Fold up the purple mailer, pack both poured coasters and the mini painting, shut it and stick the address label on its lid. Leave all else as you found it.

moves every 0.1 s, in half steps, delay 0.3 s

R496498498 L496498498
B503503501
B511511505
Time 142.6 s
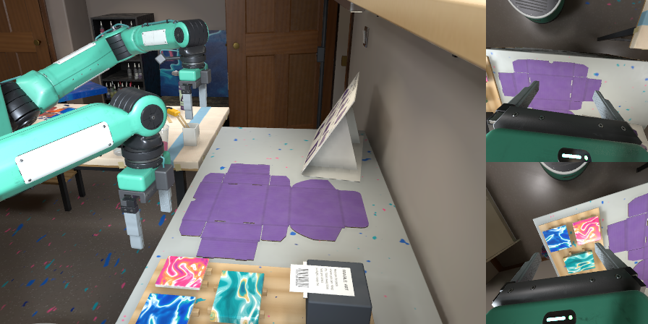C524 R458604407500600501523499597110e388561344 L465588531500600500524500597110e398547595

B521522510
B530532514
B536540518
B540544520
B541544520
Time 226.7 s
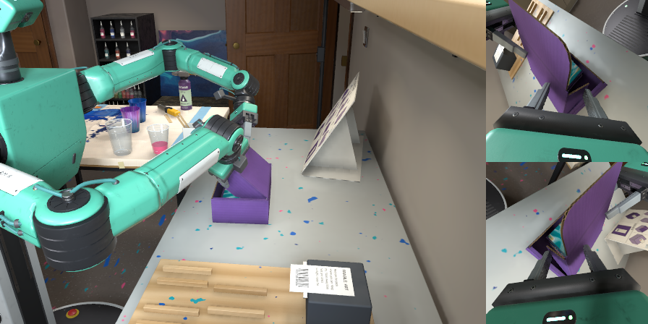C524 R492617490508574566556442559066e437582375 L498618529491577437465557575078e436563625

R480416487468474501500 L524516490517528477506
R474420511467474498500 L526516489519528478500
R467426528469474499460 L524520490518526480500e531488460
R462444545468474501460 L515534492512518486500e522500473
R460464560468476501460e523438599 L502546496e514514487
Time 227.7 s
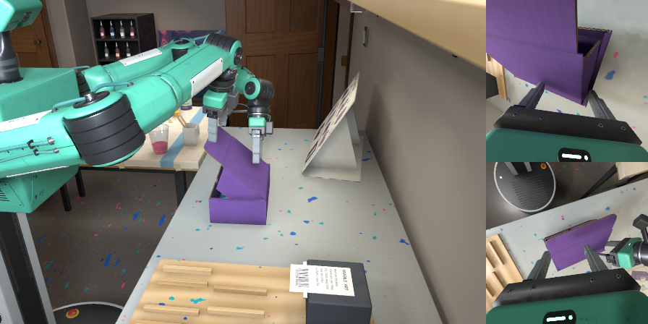C524 R480591499489597520522483596052e447550409 L509627525496591459510541591088e447560613

hold
hold
hold
hold
hold
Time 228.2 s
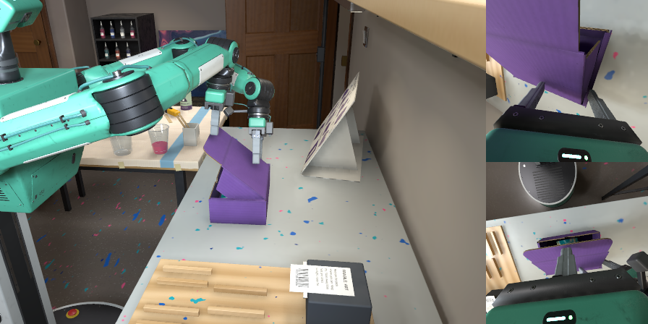C524 R479598511487599501509500600000e448550425 L509627525496591460510541591088e447560612

hold
R502500501
R504500502
hold
hold
hold
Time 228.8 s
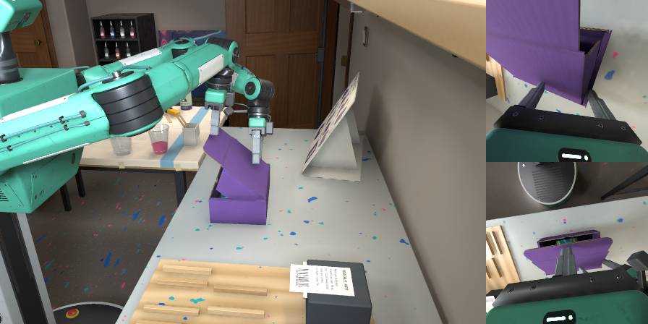C524 R479598511488599502509499600000e448551425 L509627525496591460510541591088e447560612

R479522500
R461546501499500502500
R452558501
R453560502
R455576503e507532488
R460592503e507540490
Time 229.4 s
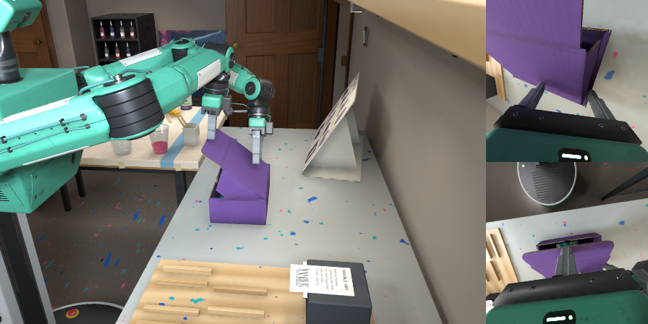C524 R474604511487599501509500600000e449554423 L509627525496592460510540591088e447560612

R470602502e509548496
R479600500e509550500
R488580500
R491558500501500503500
R493554501502500513500
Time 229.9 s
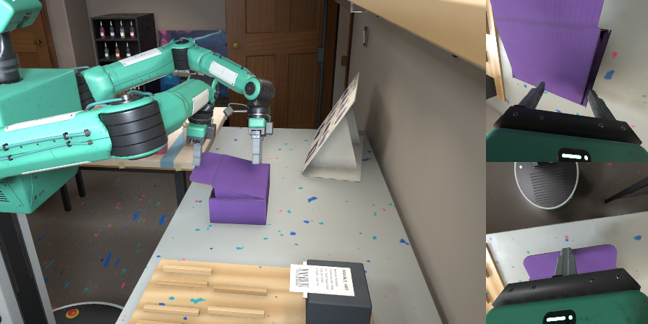C524 R464626512487599501509500600000e451564421 L509627525496592461511540591088e447560612

R493562501502500522500
R500546500
R508518498501500503500
R515498497500500491500
R522490496498500483500
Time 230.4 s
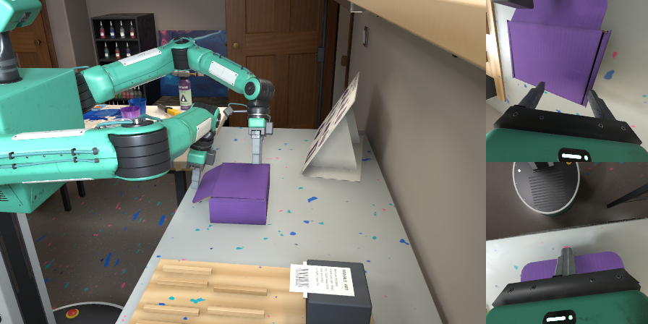C524 R462643512477597502509500600000e452575422 L509627525496592461511540591088e447560612

R531480497498500478500
R536474497497500476500
R540468497499502477500
R539462496499502477500
R539456496500500479500
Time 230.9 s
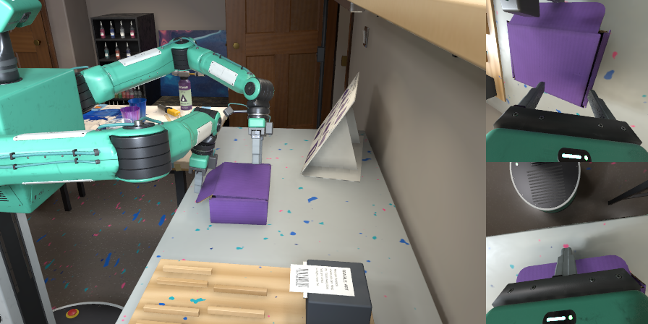C524 R466642512488599501508500600000e452570422 L509627525496592461511540591088e447560612

R536454497498500483500
R534458496500500484500
R530468498499500486500
R526486498499500490500
R522502498
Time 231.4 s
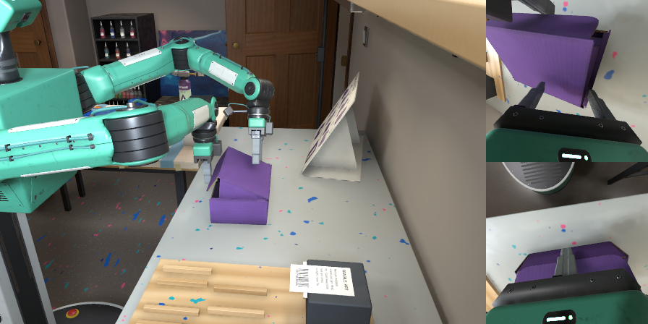C524 R474632511505600500509500600000e451562421 L509627525496592461511540591088e447560612

R514504499
hold
hold
hold
hold
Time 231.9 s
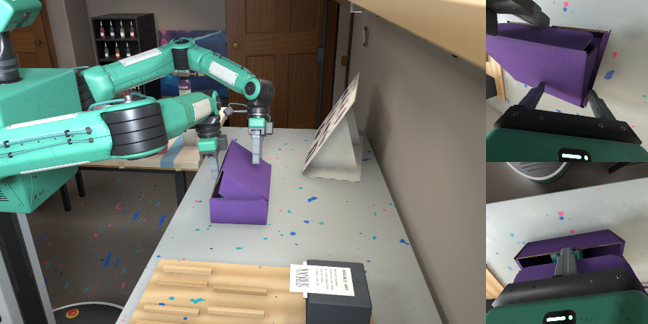C524 R479631511510599499509500600000e451561422 L509627525496592460511540591088e447560612

L496524498506498501500
L496524495516498500500
L495524493523500499500
R502492496 L493524492528500499500
R495490497 L493522492530500498500
R488490498 L495518493530500498500
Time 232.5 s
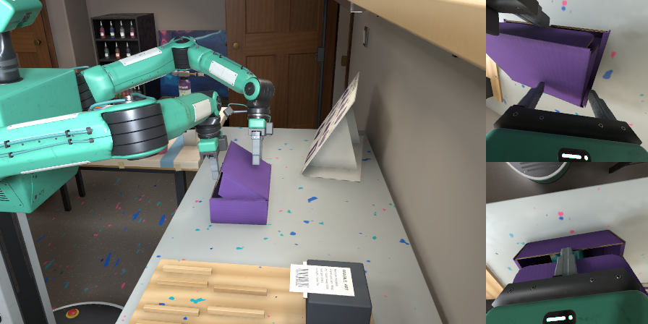C524 R479632511510599499509500600000e451561422 L509627525496594465510535593090e448558610

R489494499 L494516494526498498500e520478454
R496496500 L496514495524498497500e517478457
L495512497522500498500e516482458
R493494496503502499532 L495508497519500499500
R476484478508514493500e493480467 L495490497512498500500
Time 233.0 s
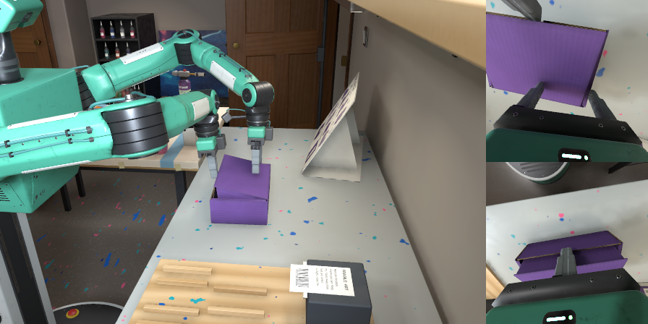C524 R477630511510599499509500600000e451560422 L509630524499600491511509599090e453550598

R458472456511526488500 L496466498
R463468430515532485500 L496446503
R479472413515532485500 L498442508498500499460
R492478405515534485500 L500458509488500500460
R498478403514534487500 L501476507476500503460
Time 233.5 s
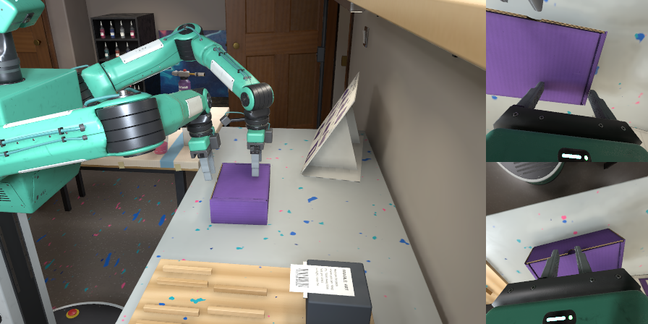C524 R473627507515599502518495598032e449556415 L509628524500600503511497599090e454546593

R500478404516532488500 L500486509470498504460
R501480402514532487500 L500484509469498503460e482526545
R507482404515534485500 L498484508469500503472e481526544
R517486407515534485500 L496484507470500502500
R529494409515534485500 L498486508470500502500
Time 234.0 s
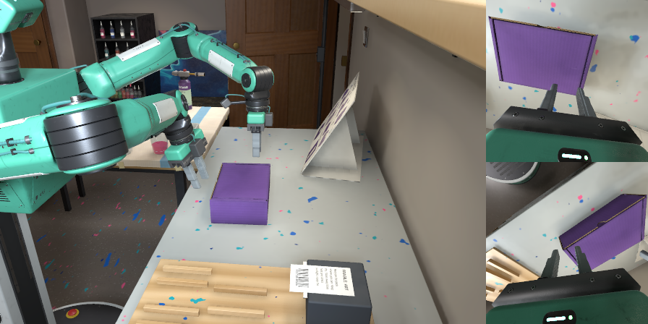C524 R471621480531595510547476585032e437552382 L509619527498599486510515598018e448549605

R539500412514532487500e451520430 L499486506471500503500
R547502414514532487500e455520441 L500490504480500503500
R549502415515534485500 L497496501493500501500
R549504413515534485500
R549504413513534484500
